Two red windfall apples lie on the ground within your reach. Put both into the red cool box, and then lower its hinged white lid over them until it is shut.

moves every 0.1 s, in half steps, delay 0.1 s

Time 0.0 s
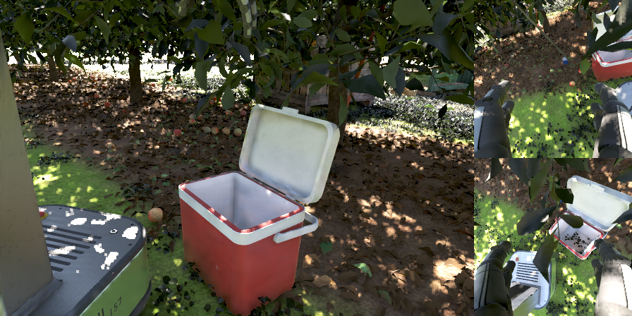C520 R488487433487582555594528480126t518426647i518574647m482574647r482426647e422440418 L320501498558558558551530419126t518574647i518426647m482426647r482574647e355453437

hold
R500502500 L500502500
R500506500e500506500 L500506500e500506500
R500512500e500514500 L500512500e500514500
R498520500e500520500 L500520500e500522500
R498526500e500526500 L500526500e500528500
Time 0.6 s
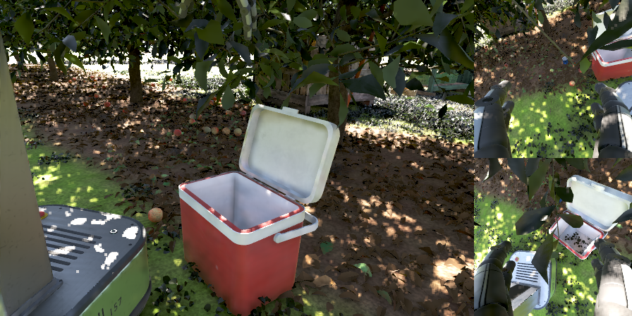C520 R488489433487582555594528480126t518426647i518574647m482574647r482426647e422442418 L320503498558558558551530419126t518574647i518426647m482426647r482574647e355455437

R500532500e500534500 L498532500e500532500
R500538500e500540500 L498538500e500538500
R500544500e500542500 L500544500e500542500
R500550500e500546500 L500550500e500544500
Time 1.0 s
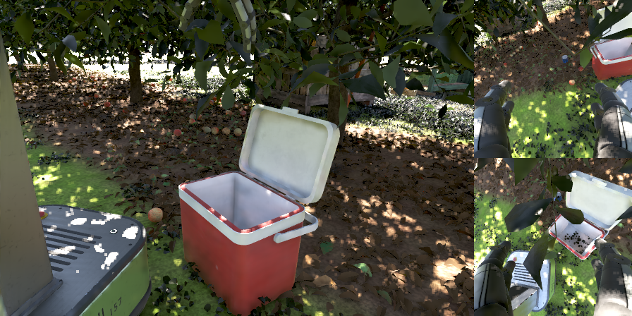C520 R488495433487582555594528480126t518426647i518574647m482574647r482426647e422448418 L320509498558558558551530419126t518574647i518426647m482426647r482574647e355461437

R500552500e500548500 L500552500e500546500
R498548500e500548500 L500548500e500546500
R500544500e500546500 L500546500e500546500
R500544498e500546500 L500546498e500546500
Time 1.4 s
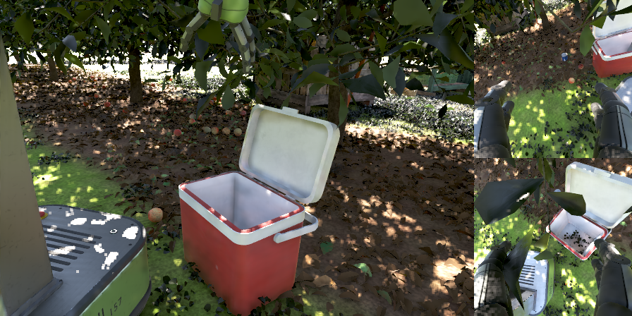C520 R488506433487582555594528480126t518426647i518574647m482574647r482426647e422458418 L320520498558558558551530419126t518574647i518426647m482426647r482574647e355471437

R500544500e500546500 L500544498e500546500
R500546500e500546500 L500546500e500546500
R500546500e500546500 L500546500e500546500
R500546500e500546500 L500546500e500546500
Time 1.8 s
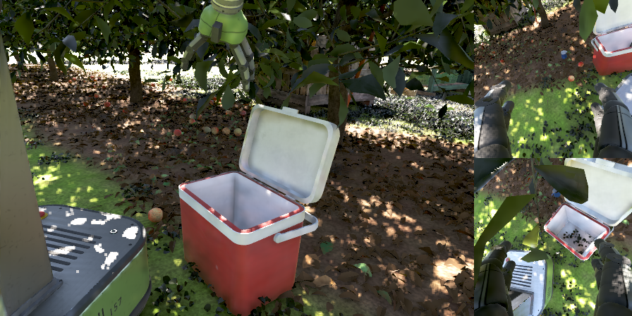C520 R488517433487582555594528480126t518426647i518574647m482574647r482426647e422470418 L320531498558558558551530419126t518574647i518426647m482426647r482574647e355483437

R500544500e500546500 L498544500e500546500
R498546500e500546500 L500546500e500546500
R498542498e500544500 L500544500e500546500
R500544498e500544500 L500544500e500544500
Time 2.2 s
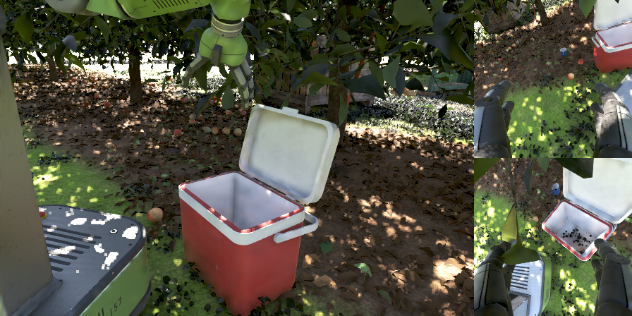C520 R488526433487582555594528480126t518426647i518574647m482574647r482426647e422478418 L320540498558558558551530419126t518574647i518426647m482426647r482574647e355491437

R500542500e500544500 L498542500e500544500
R500544500e500544500 L500544500e500544500
R500542500e500544500 L500544500e500544500
R500544500e500544500 L500546500e500544500
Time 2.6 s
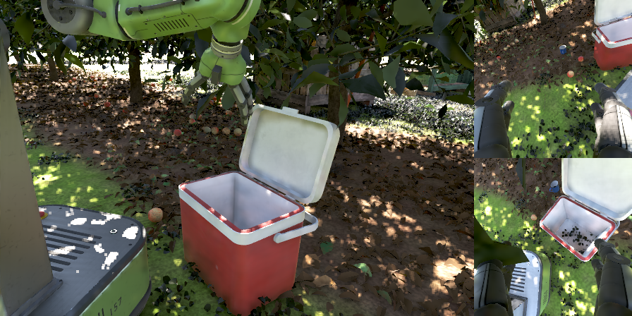C520 R488535433487582555594528480126t518426647i518574647m482574647r482426647e422487418 L320549498558558558551530419126t518574647i518426647m482426647r482574647e355500437

R500544500e500544500 L500542500e500544500
R500542500e500542500 L500540500e500544500
R500542500e500544500 L500542500e500544500
R500544500e500546500 L500546500e500544500
